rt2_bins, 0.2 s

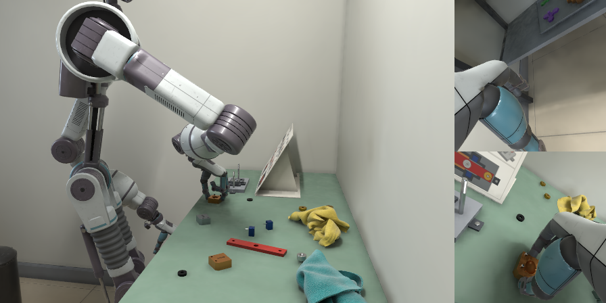R 395 14 805, 1 -2 -100, 88 -48 2, 24, tips 22 27 153, 23 88 154, 9 54 91. L 217 303 445, -6 16 -99, -100 -1 6, 119, tips 22 14 152, 30 -130 154, 6 -130 154. Camera 182 -1447 1281, 17 97 -20, 98 -18 0

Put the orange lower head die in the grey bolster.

0 128 128 129 128 128 128 238 128 134 126 129 122 126 128 129 127 128 128 128 128 128 128 0 128 128 128 128 128 128 128 128 128
